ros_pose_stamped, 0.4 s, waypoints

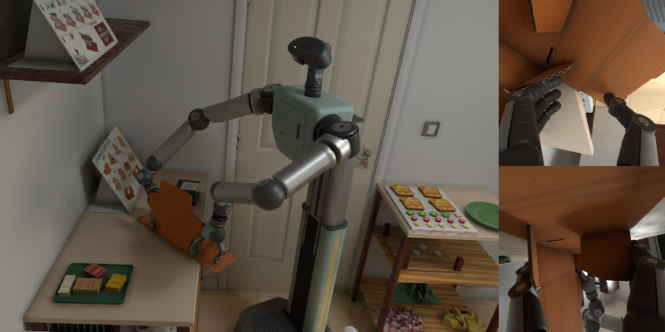R 536 -253 896, -22 81 -55, -97 -26 2, 126, tips 0 -80 143, 23 76 146, 0 80 143, -23 79 144. L 479 27 885, 26 -3 -97, -74 64 -22, 67, tips 0 44 145, 23 -39 147, 0 -41 147, -23 -41 146. Base. Camera 1047 1285 1972, -45 -78 -44, -88 46 8
right_pose: {position: {x: 0.5364, y: -0.2528, z: 0.8957}, orientation: {x: -0.695, y: 0.539, z: 0.382, w: 0.285}}
right_gripper: {position: 0.1261}
right_thumb: {thumb_x: 0.0000, thumb_y: -0.0799, thumb_z: 0.1427}
right_index: {index_x: 0.0230, index_y: 0.0760, index_z: 0.1456}
right_middle: {middle_x: 0.0000, middle_y: 0.0802, middle_z: 0.1430}
right_ring: {ring_x: -0.0230, ring_y: 0.0795, ring_z: 0.1437}
left_pose: {position: {x: 0.4792, y: 0.0265, z: 0.8853}, orientation: {x: -0.420, y: 0.898, z: -0.070, w: 0.110}}
left_gripper: {position: 0.0668}
left_thumb: {thumb_x: 0.0000, thumb_y: 0.0439, thumb_z: 0.1450}
left_index: {index_x: 0.0230, index_y: -0.0390, index_z: 0.1466}
left_middle: {middle_x: 0.0000, middle_y: -0.0405, middle_z: 0.1467}
left_ring: {ring_x: -0.0230, ring_y: -0.0413, ring_z: 0.1463}
base: {forward: 0.0000, left: 0.0000, turn_left: 0.000}

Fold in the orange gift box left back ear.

right_pose: {position: {x: 0.5365, y: -0.2485, z: 0.8935}, orientation: {x: -0.704, y: 0.526, z: 0.387, w: 0.279}}
right_gripper: {position: 0.1260}
right_thumb: {thumb_x: 0.0000, thumb_y: -0.0810, thumb_z: 0.1422}
right_index: {index_x: 0.0230, index_y: 0.0773, index_z: 0.1453}
right_middle: {middle_x: 0.0000, middle_y: 0.0813, middle_z: 0.1422}
right_ring: {ring_x: -0.0230, ring_y: 0.0812, ring_z: 0.1429}
left_pose: {position: {x: 0.4787, y: 0.0222, z: 0.8853}, orientation: {x: -0.413, y: 0.902, z: -0.063, w: 0.110}}
left_gripper: {position: 0.0695}
left_thumb: {thumb_x: 0.0000, thumb_y: 0.0444, thumb_z: 0.1450}
left_index: {index_x: 0.0230, index_y: -0.0463, index_z: 0.1467}
left_middle: {middle_x: 0.0000, middle_y: -0.0431, middle_z: 0.1467}
left_ring: {ring_x: -0.0230, ring_y: -0.0417, ring_z: 0.1463}
base: {forward: 0.0001, left: 0.0000, turn_left: 0.000}
